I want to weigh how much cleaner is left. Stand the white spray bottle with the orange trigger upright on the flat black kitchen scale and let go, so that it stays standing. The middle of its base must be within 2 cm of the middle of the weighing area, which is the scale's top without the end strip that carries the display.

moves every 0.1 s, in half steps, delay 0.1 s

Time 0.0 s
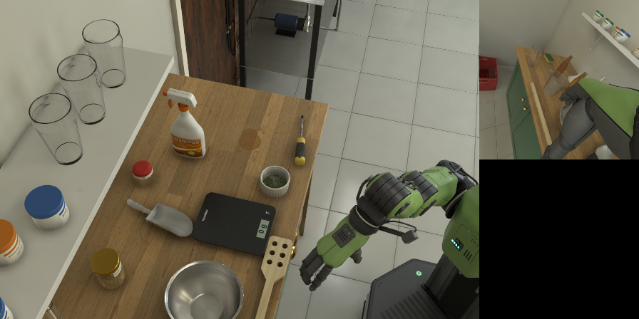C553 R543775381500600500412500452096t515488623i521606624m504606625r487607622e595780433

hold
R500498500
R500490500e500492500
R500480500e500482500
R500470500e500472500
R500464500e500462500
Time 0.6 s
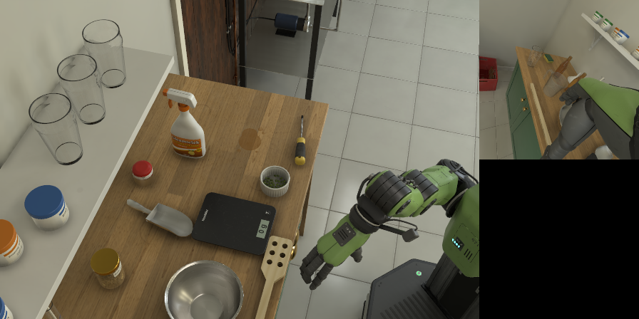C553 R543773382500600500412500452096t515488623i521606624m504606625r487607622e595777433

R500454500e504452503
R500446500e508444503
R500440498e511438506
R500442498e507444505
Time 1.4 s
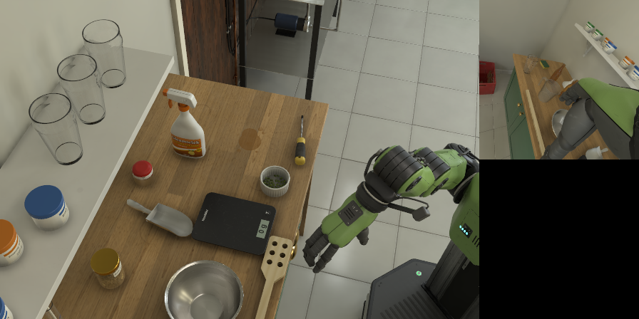C553 R543753382499600500412499452096t515488623i521606624m504606625r487607622e597756434

R500450500e500452500
R498450498e500452500
R498450498e500452500
R498450498e500452500
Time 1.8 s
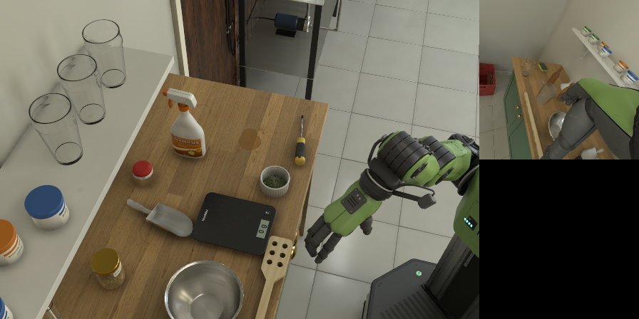C553 R543743382499600500412499452096t515488623i521606624m504606625r487607622e597746434

R500450498e500452500
R498448498e504450503
R498448498e502450502
R498450500e500452500
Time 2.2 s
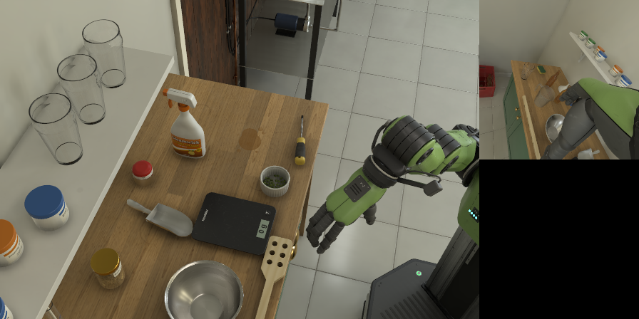C553 R543734382499600500412499452096t515488623i521606624m504606625r487607622e597738434

R500450500e500452500
R498450500e502452500
R500450498e500452500
R500450498e500452500
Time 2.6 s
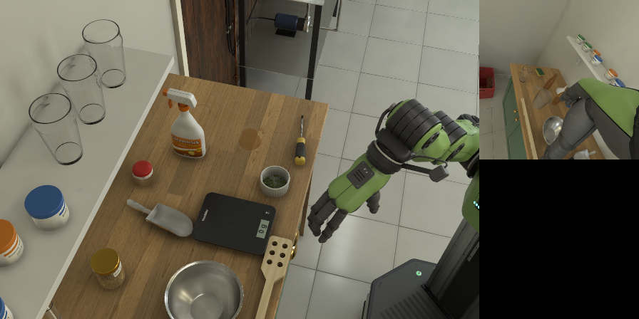C553 R543723382499600500412499453096t515488623i521606624m504606625r487607622e597726434

R500450498e502452500
R498448498e502452500
R498452498e498456500
R498460500e491464495
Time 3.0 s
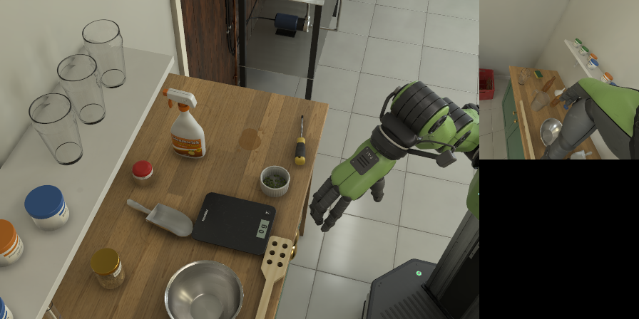C553 R543713382499600499412499452096t515488623i521606624m504606625r487607622e597716434

R498472500e491474495
R498482500e494484497
hold
R502496500
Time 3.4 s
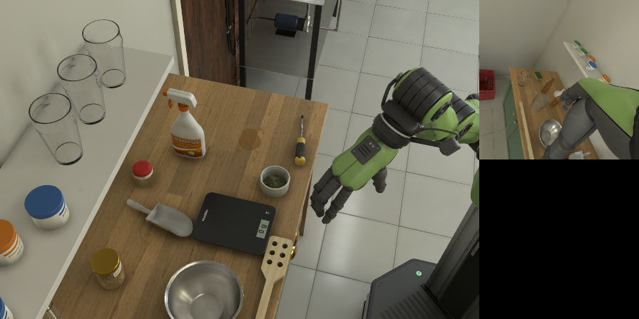C553 R543707381500600500412500452096t515488623i521606624m504606625r487607622e595712433

hold
hold
hold
R483498506497496504500t500506501i500494501m500493500r500493500
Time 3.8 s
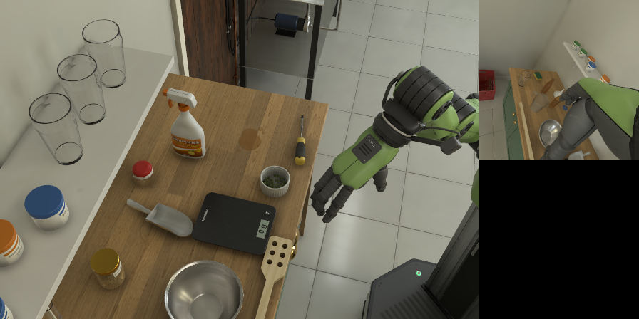C553 R543707381500600500412500452096t515488623i521606624m504606625r487607622e595712433

R464500513493494507500t500512501i500488501m500488500r500488500
R442506527490492513500t500512501i500487501m500488500r500488500
R430512537490490517500t500511500i500489500m500488500r500489500
R422522552489490523500t500512501i500495501m500497500r500494500
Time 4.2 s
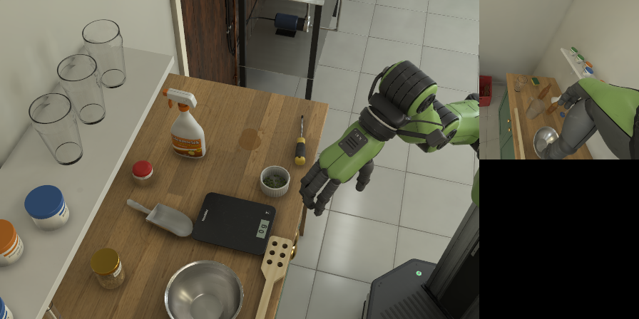C553 R535708385493600495415492448079t515500624i521593626m504594625r488594622e589718433

R425532563490492527500t500503500i500499500m500498500r500498500
R432542574494496529500t500510500i500495500m500497500r500498500
R441546581496500530500t501523497i500486499m500492499r500499500
R450550588500502530500t500501500i500501500m500499500
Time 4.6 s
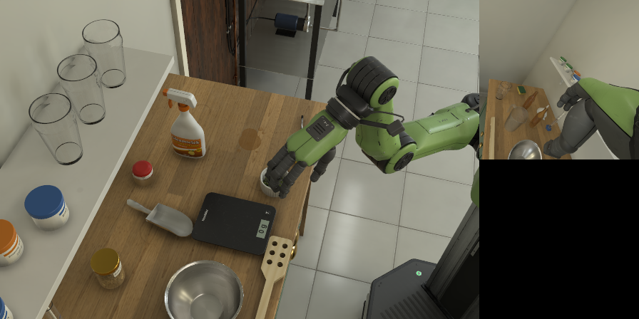C553 R518716400472595488421470446056t515515624i521584626m504588625r488589622e570744437

R458552591502504531500t500491500i500505500m500501500
R468556593506506531500
R473558593508510529500
R479558596510512528500
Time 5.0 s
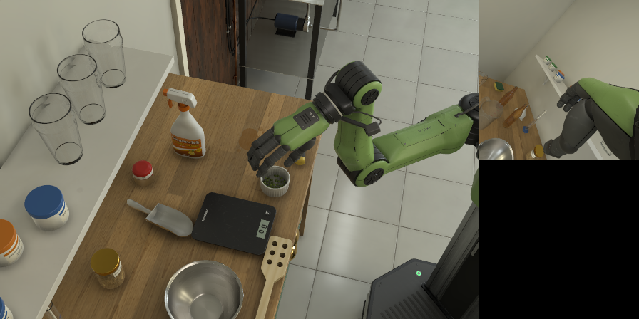C553 R510727419452587493427455448067t515507625i521588626m504588625r488589622e562766445

R481558594514512528500
R483560595519514527500t500499500
R483560595521516525500
R481558594523516525500
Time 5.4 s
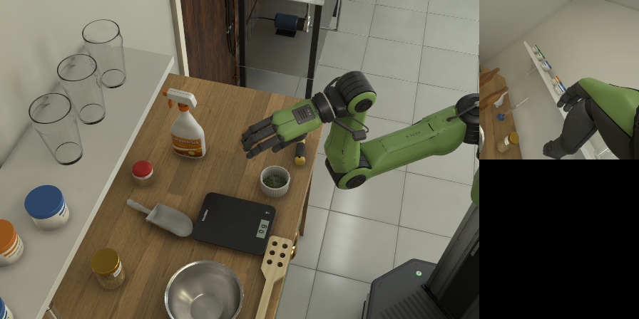C553 R506738436437578505431448449068t515506625i521589626m504588625r488589622e560780454

R479558594525516524500
R476556592527516522500
R472554587530516520500
R467550584532514518500
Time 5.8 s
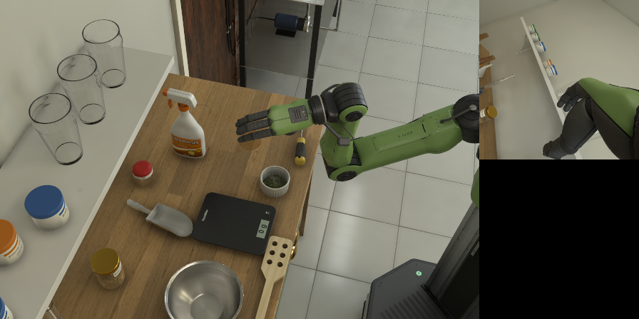C553 R501750458426562528435447446068t515505625i521589626m504588625r488589622e561801476

R463548582532514516500
R459548581534512515500
R455548579535510513500
R449550580537508513500
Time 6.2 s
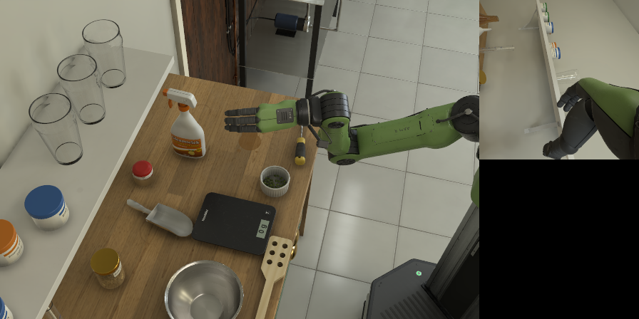C553 R492759475424544548435453440068t515505625i521589626m504588625r488589622e567809497

R447550580537506511500
R443552581537504509500
R441552583537502509500
R443552583535498509500
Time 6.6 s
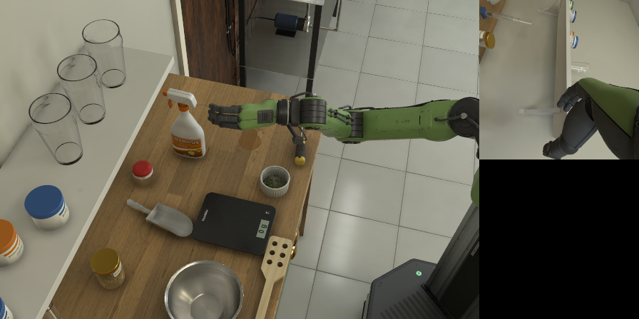C553 R481769492423525559436466431068t515505625i521589626m504588625r488589622e576810517

R445552583535496509500
R448554586535492507500
R452554586533490506500
R460550586532490504500
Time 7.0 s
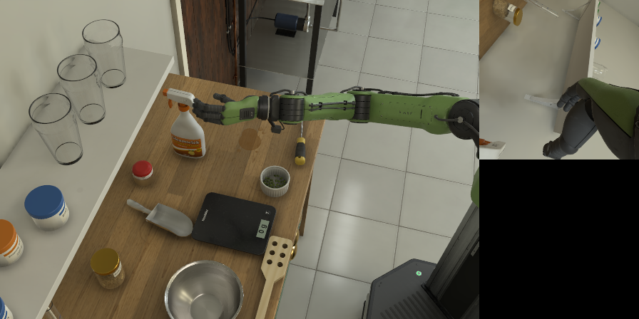C553 R470779510420506559441481422068t515505625i521589626m504588625r488589622e583805532

R467544580528490504500
R477538570524488503500
R486532561520490503500
R494524548516492500500
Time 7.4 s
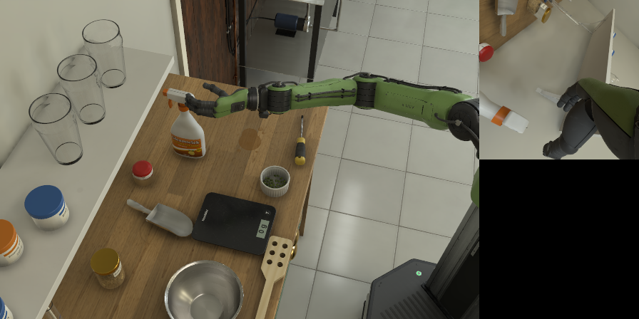C553 R465786523416495554446493416068t515505625i521589626m504588625r488589622e587801538

R497518538512494500500
R497510520506496501500
hold
R500500498
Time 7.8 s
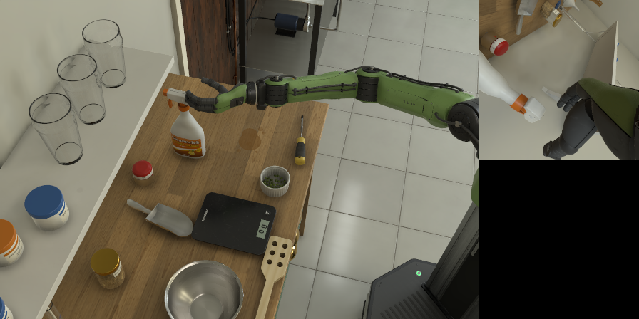C553 R464789530414491550450499414068t515505625i521589626m504588625r488589622e589798541

hold
R500502500t500504500i500498500m500496500r500496500
R492520501502498502500i500497500m500495500r500495500
R480542501503494506500t500504500i500497500m500495500r500495500
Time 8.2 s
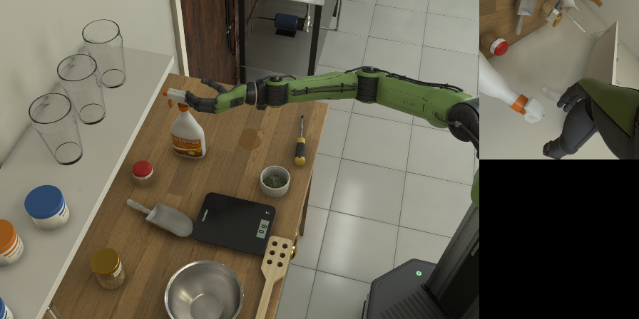C553 R463790530414491550450499413063t515508625i521587626m504585625r488586622e588799540

R469564502505494511500t500504500i500497500m500495500r500495500
R465574505506496513500t500504500i500496500m500495500r500495500
R467572506504500513500t500504500m500495500r500495500
R471562504503504510500t500504500i500496500m500495500r500495500
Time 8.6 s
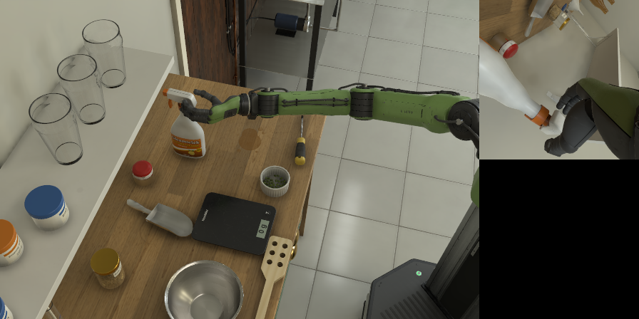C553 R457804531414482547453498412054t515512625i521583626m504579625r488580622e583809529

R478546501501506508500t500504500i500496500m500495500r500495500
R486534500501504504500t500504500i500496500m500495500r500495500
R494516501t500504500i500495500m500495500r500495500
R498506502500502500500t500504500i500495500m500495500r500495500
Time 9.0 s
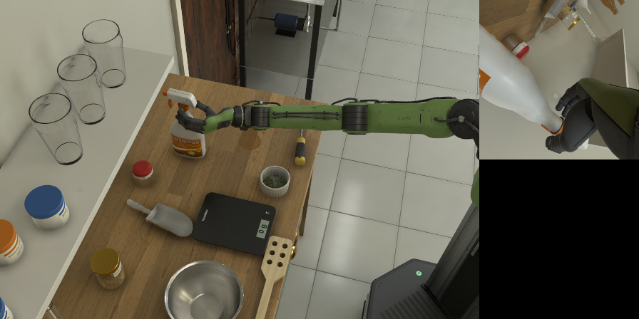C553 R454812531416478549450497413044t515517625i521578626m504573625r488574622e579811520

Rt500504500i500494500m500495500r500495500
Rt500504500i500494500m500495500r500495500
Rt500505500i500494500m500495500r500495500
Rt500505500i500493500m499500500r500495500
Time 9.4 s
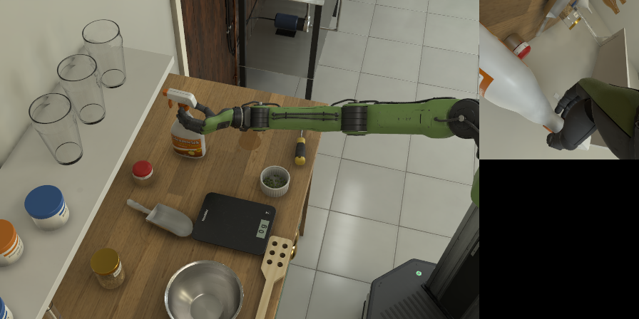C553 R453812531416478549450497413033t515521625i521571626m504568626r488568622e578811520

Rt500505500i500493500m500501500r500495500
Rt500505500i500493500r500495500
Rt500501500i500493500r500499500
Rt500506499i500496499m500498500r500498499
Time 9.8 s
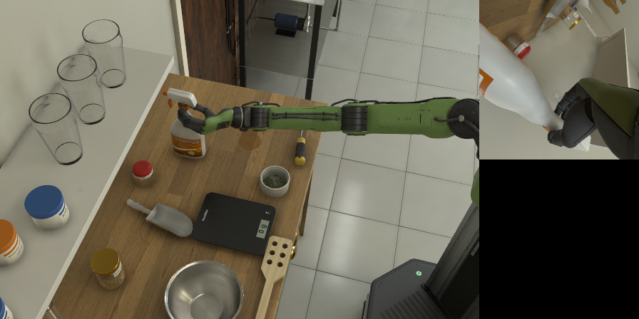C553 R453812532416478549450497413027t515524625i521564626m504569626r488564622e578811520

Rt501515496i500493497m500495499r500497499
Rt501521494i500490496m500494498
Rt501516496i500491497m500496499
Rt501516496i499489497m500495499
hold
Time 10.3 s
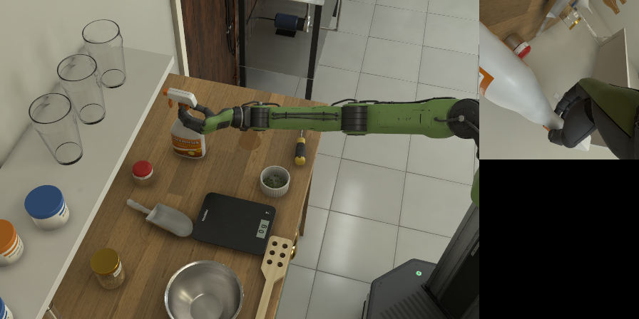C553 R453811532416478549450497413024t515526624i521564626m504567626r487564622e578811520

hold
R502488498
R504474497500498500500
R508456489502496502500t500518495m500495498
R513442478501492504500t499520494i499488496r500498499
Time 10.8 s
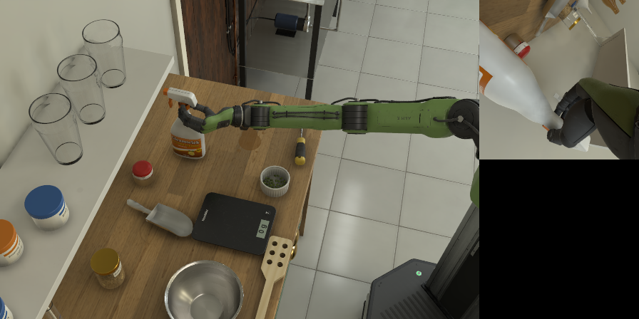C553 R454809531415479548451498413024t518526625i521564626m504566625r487562622e580811523

R522440457500488502500t498522494i499487496m500494498
R529448437500486500500t498523493i499486496
R533464418500484498500
R539478406500482498500i500486495
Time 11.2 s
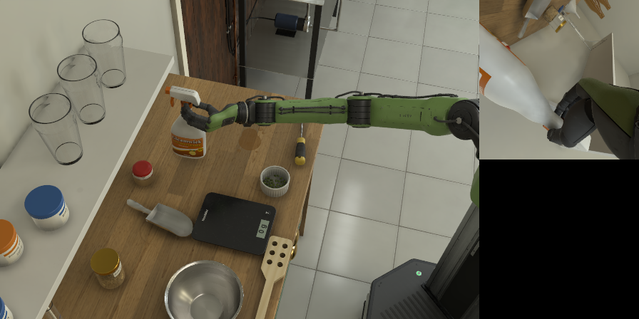C553 R458800519411479541459498409024t517527624i521564626m504566625r487562621e584811528

R544486399500480498500
R548488397500482500500
R550492400500482500500
R551494402502484500500t497522493r501499500
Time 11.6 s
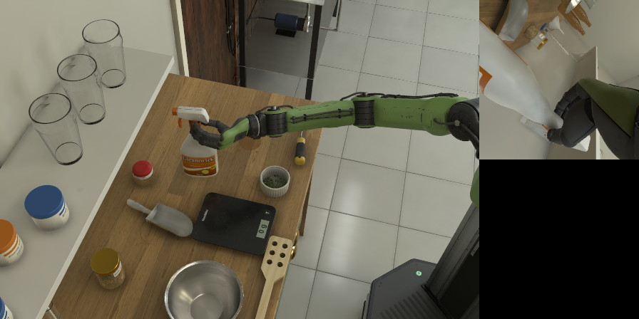C553 R466799499407480530470498405024t517526624i522564626m504566625r487562621e588814529

R551496404502486502500
R553496406500488502500
R550498412500490502500
R547498421499490504500
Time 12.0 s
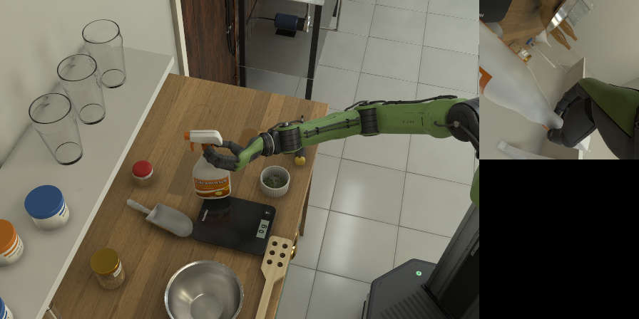C553 R476799479405479522478498402024t517527624i522564626m504567625r488562621e591821525

R541502431
R536506442498494502500
R531510452
R525510461
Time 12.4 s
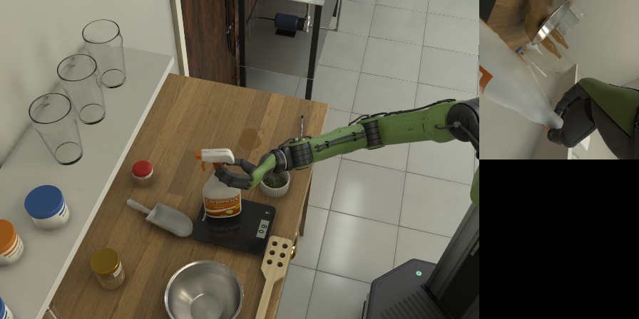C553 R482800468404478519482497402024t517527624i522564626m504567625r488562621e593827520

R520510470500498500500
R515510480t496522493
R510504489
hold
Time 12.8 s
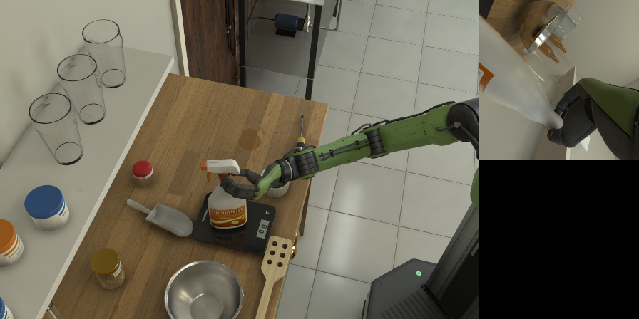C553 R485803462404478518482497402024t517527624i522564626m504567625r488562621e595831515

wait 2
R504496501
hold
R506494499
Rt496522493m501493497
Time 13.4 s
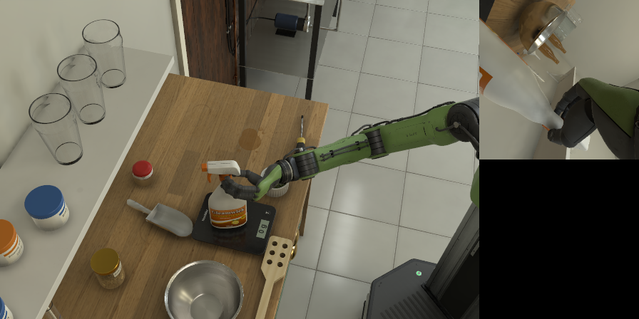C553 R485803462404478518483497402024t517527624i522564626m504567625r488562621e596831515

hold
hold
R502504502502500500500
R502510502
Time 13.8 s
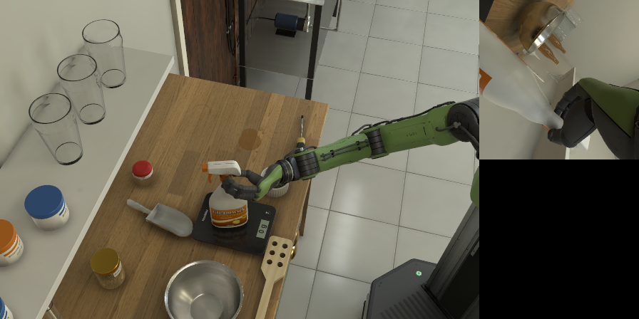C553 R486803462404478518483497402024t516527624i522564625m505567625r488562621e596831515

R502514500502498502500
R502512498
R504510499
R504506501500498500500
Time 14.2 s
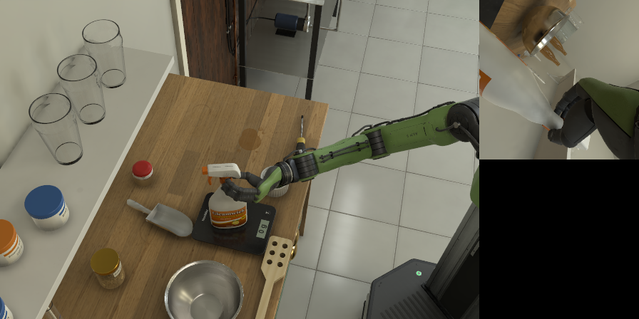C553 R485807462404477516484498401024t516527624i522564625m505567625r488562622e597832515

hold
hold
R500504500
hold
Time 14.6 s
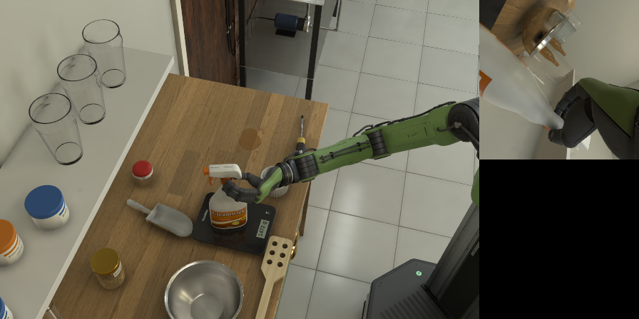C553 R486807462404477516485497401024t515527624i522564625m505567625r488563622e597832515

R500506500t498517495i499490497m500494498
Rt499506499i500497499m500498499r500499500
R500504500t500499500i500501500m500501500r500501500
Rt500498500i500502500m500502500r500502500
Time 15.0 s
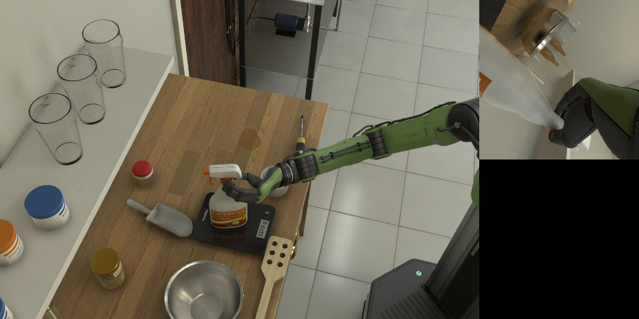C553 R486807462404477516485497401025t515525625i522564626m505567625r487563622e597832515

Rt500497500i500503500m500503500r500504500
Rt500497500i500504500m500504500r500505500
Rt501490499i500514500m500512500r500515500
Rt501481499i500520500m500519500r501516500
